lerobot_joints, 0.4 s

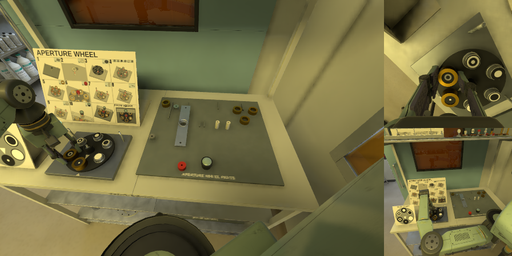R joints -73 98 83 99 81 95 132, 699 195 848, 0 0 -100, 34 -94 0, 41. Torso joints 581. Base. Camera 226 -38 1309, 59 -32 -74, -48 -88 0
{"j1.pos": -72.7, "j2.pos": 98.0, "j3.pos": 83.0, "j4.pos": 99.4, "j5.pos": 81.1, "j6.pos": 95.5, "j7.pos": 132.3, "grip.pos": 34, "t1.pos": 580.7, "forward.pos": 0.0, "left.pos": 0.0, "turn_left.pos": 0.0}

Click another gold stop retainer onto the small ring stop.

{"j1.pos": -72.8, "j2.pos": 98.3, "j3.pos": 82.5, "j4.pos": 99.2, "j5.pos": 80.7, "j6.pos": 95.8, "j7.pos": 132.4, "grip.pos": 26, "t1.pos": 581.3, "forward.pos": 0.1, "left.pos": 0.0, "turn_left.pos": 0.0}
